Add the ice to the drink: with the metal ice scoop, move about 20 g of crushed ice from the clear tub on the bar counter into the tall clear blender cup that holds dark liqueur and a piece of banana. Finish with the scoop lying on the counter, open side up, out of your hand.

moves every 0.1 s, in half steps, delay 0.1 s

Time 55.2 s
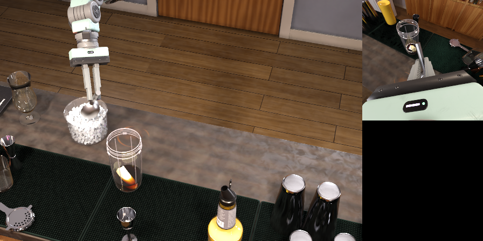C544 R435788569513566426408481466014e441755672

R487532515485502491500
R491534515492500495500
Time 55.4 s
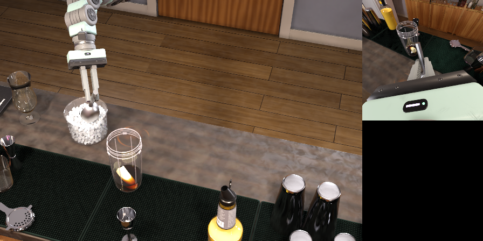C544 R434792570516560422407483468014e440760677

R493532513496500498500
R493530513502500502500
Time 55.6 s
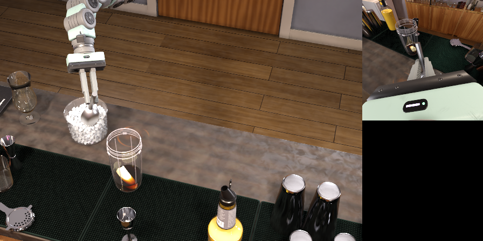C544 R433795572517558420406484469014e441764680

R491530513509500507500
R491524511515500511500
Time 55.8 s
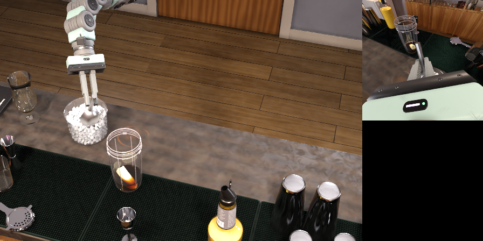C544 R432798573516559421407483469014e442766681

R495518508521500515500
R498506502525500516500
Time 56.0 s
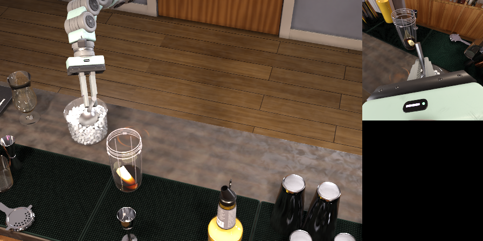C544 R431800574513564424407481467014e442765681

R500490498523500514500
R502478496519500513500
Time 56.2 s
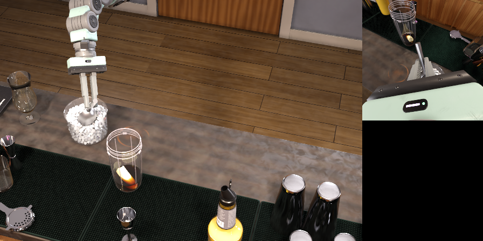C544 R431801574509571430409478466014e442762678

R506470494515500509500
R507468489513500507500e500458470
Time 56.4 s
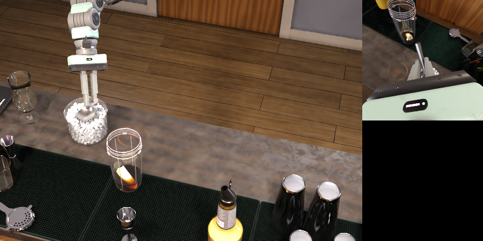C544 R431798573506575434410476464014e442757674

R509472487515500509500e506456464
R511476483517500513500e513458453
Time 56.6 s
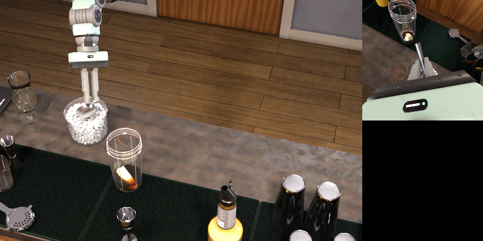C544 R432795572504578437410476463014e442753671

R513488481523500516500e526460436
R513504483529500520500e539468421
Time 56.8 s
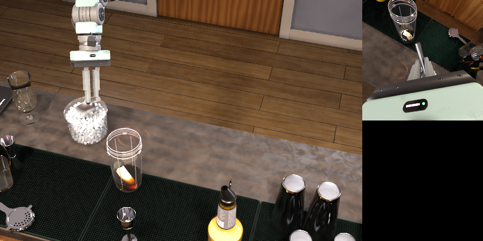C544 R433792571500582442412473462014e443749666

R511514483532500522500
R509518485534500524500
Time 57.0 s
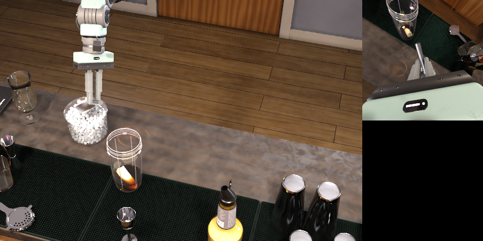C544 R434793569494587451414471459014e447746659

R509516485534502524500
R507518489532502524500
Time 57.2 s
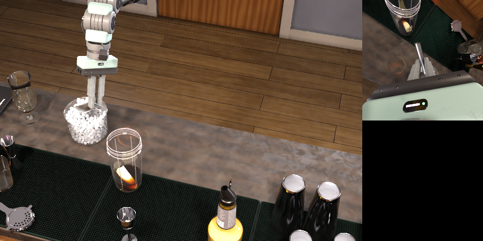C544 R435795567487591462416469455014e453743650

R508522493532500524500
R506524496532500524500
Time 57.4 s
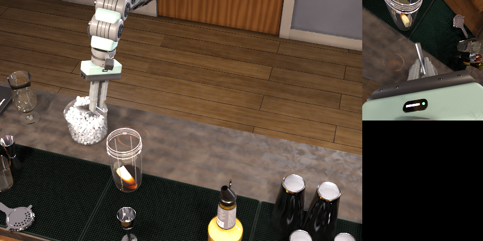C544 R436797566479594472418468452014e461741641

R504526498534502526500
R504524498532502526500
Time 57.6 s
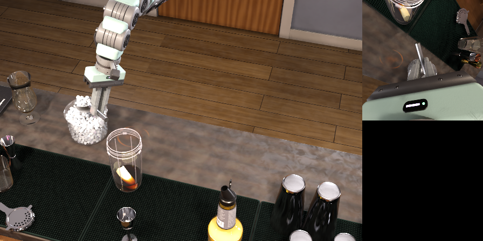C544 R436800566472594482421467448014e470739633

R508524501532500524500
R504522504530498522500
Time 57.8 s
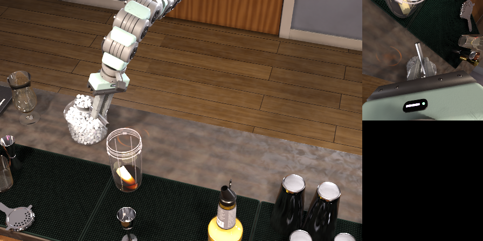C544 R436803566464593493423466445014e481737624

R504514500523498516500
R500508500515498513500
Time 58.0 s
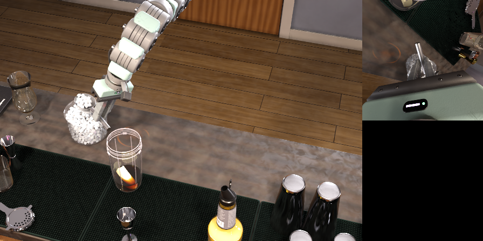C544 R437805566458591502426467441014e490735616

hold
hold
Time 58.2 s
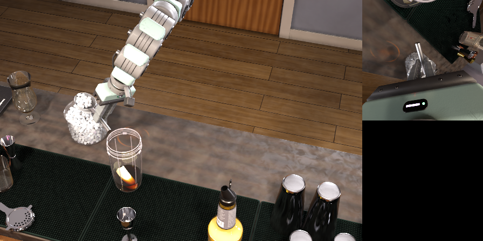C544 R437806566454589506428466440014e493733612

hold
hold
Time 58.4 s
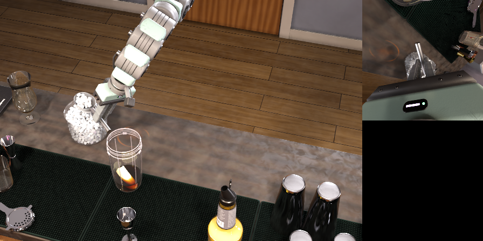C544 R437806566454588505428466440014e494733612

hold
hold
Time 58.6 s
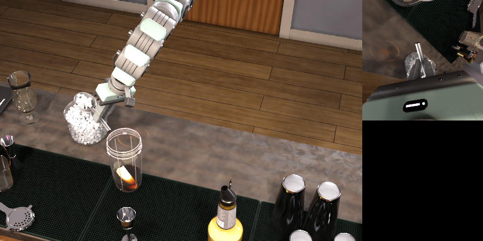C544 R437806566454588505428466440014e494733612

hold
hold
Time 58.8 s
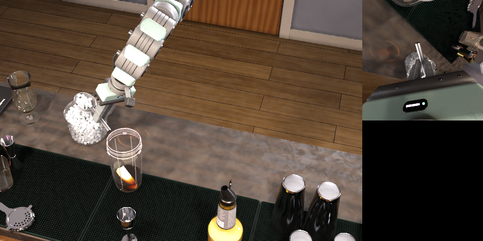C544 R437806566454588505428466440014e494733612

R504490494
R507476487498498498500
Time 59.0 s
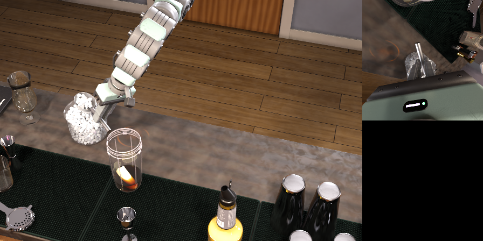C544 R437806566454588505428466440014e494733612

R512460477496498496500
R518448469496496494500
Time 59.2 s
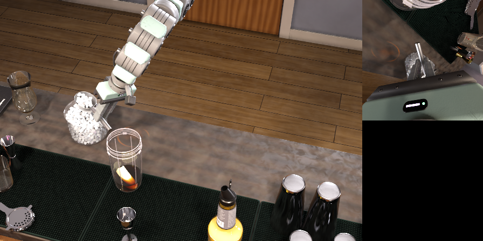C544 R438802564455589504428466439014e494732611

R523432456493496492500
R531424450491494489500
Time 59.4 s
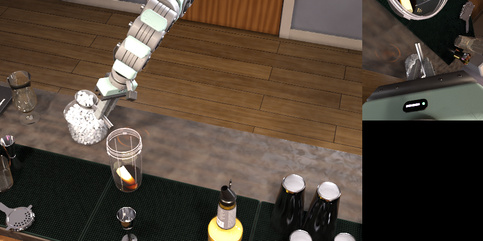C544 R440796560457590501428466439014e494728610

R538422441487492485500e505422480
R544428433485490483500
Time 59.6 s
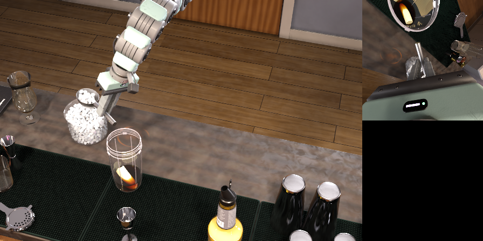C544 R444788555461592497428467439014e495721608

R549436428483488481500
R553442424481486481500
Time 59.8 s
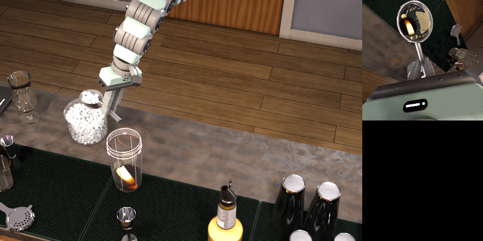C544 R449781548467594490428468438014e495713606

R557452428478486477500
R557456430478486475500
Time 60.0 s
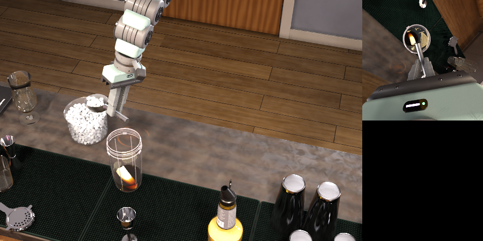C544 R455775540475595482429469436014e495706604

R557454432476486476500
R560458438476484476500
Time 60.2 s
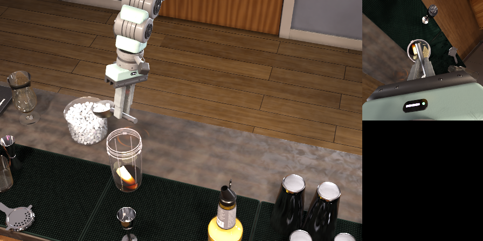C544 R461771532484595473430470435014e494699603

R558460442474484474500e482490507
R555466448476486474500
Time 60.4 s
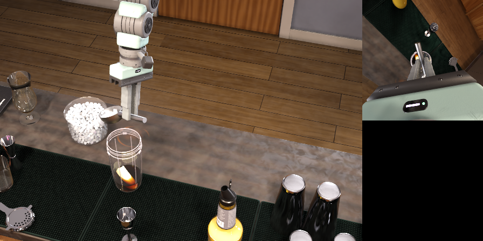C544 R468766526495593464431471434014e492694603

R549474459478486477500
R546476465481488479500
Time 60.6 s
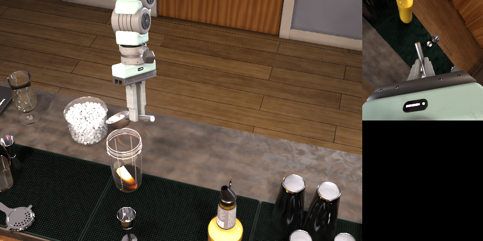C544 R473763521505590457432472433014e490694604

R532484476487492485500
R519488485491494491500
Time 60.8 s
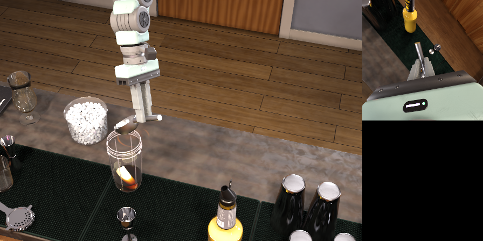C544 R478760517513587452433472432014e489692604

R510496493
R504500498
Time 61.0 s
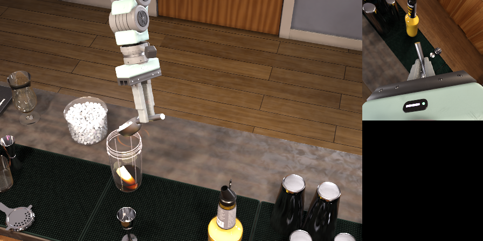C544 R480759516516585450433472431014e487691604

Re496556502
hold
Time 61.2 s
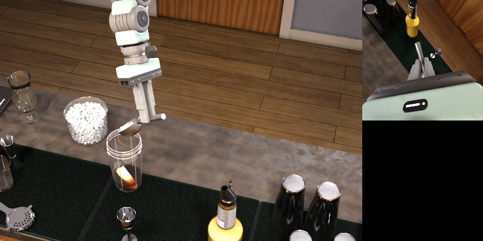C544 R480759516516585450433472431014e487691604

hold
hold
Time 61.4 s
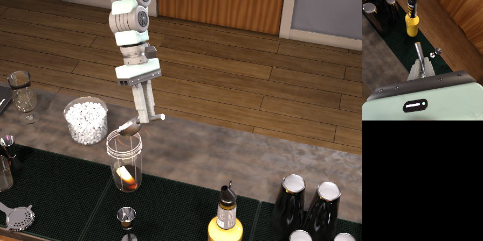C544 R479760516516585450433472431014e487697605

hold
hold
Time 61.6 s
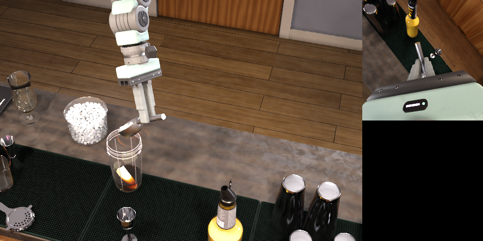C544 R480759516516585450433472431014e487698605

hold
hold
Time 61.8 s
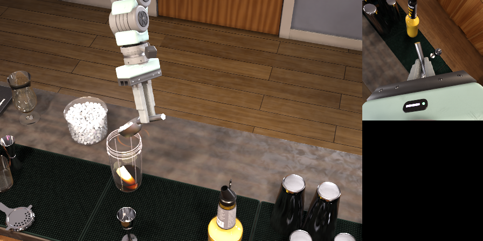C544 R480760516516585450433472431014e487698605

R498506502496500494500
R494510504491500487500
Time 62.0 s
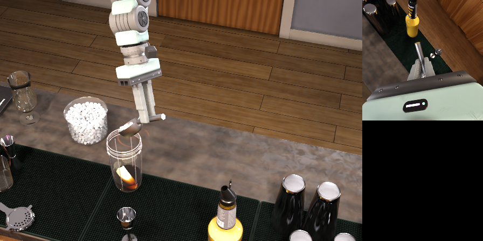C544 R480759516517585450433472431014e487698605

R487514509489498481500
R483512511484498475500
